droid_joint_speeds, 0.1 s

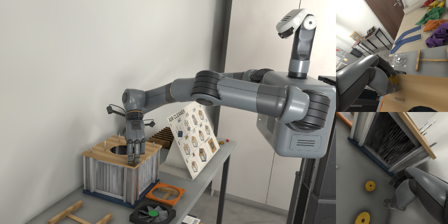R joints 65 56 -82 62 123 -43 -67, 670 -307 47, 8 -11 -99, 42 90 -7, 43, tips 17 17 124, 26 77 125, 6 77 124, -13 40 67. L joints 101 13 -105 58 107 -103 164, 608 29 195, 0 0 -100, 27 -96 0, 23, tips 17 -26 124, 25 -66 125, 6 -66 126, -13 -40 66. Torso joints 747. Base. Camera 502 1084 697, -1 -96 -29, -100 0 6

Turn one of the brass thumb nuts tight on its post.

[0.00, 0.02, -0.01, 0.03, 0.00, 0.01, 0.01, 0.54, 0.000, 0.000, 0.000, 0.000, 0.000, 0.000, 0.000, 0.000, 0.000, 0.000, 0.000, 0.000, 0.10, 0.21, -0.04, 0.51, -0.21, 0.20, -0.23, 0.91, 0.000, -0.030, -0.004, 0.004, -0.010, 0.001, 0.000, 0.020, -0.003, 0.000, 0.000, 0.000, 0.001, 0.000, 0.000, 0.00]
